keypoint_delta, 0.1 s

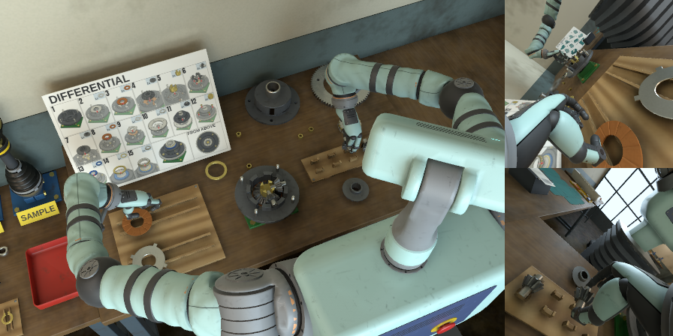R 244 1087 744, 0 100 0, 22 0 -97, 24, tips 13 14 104, 12 64 105, 6 37 53. L -291 1140 563, 8 100 3, -93 9 -37, 18, tips 14 -18 91, 14 -61 92, 5 -36 62. Base. Camera 1180, -1 85 52, 100 1 0

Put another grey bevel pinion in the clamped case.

R458482476509501484488501512t501514498i501486497m500500500 L500500500495501499504500502t500500500i500500500m500500500 B500500500
